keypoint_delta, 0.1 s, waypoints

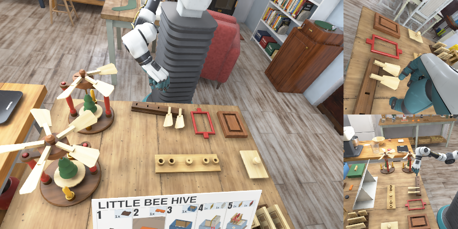R 32 542 632, 6 100 -1, 94 -6 -33, 24, tips 15 20 124, 15 74 126, 6 44 74, -10 40 65, -22 39 59. Base. Camera 714, 12 74 66, 99 -17 0

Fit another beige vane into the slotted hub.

R519524506501500496494502504t500500500m500500500r500500500l501500500 B500500500
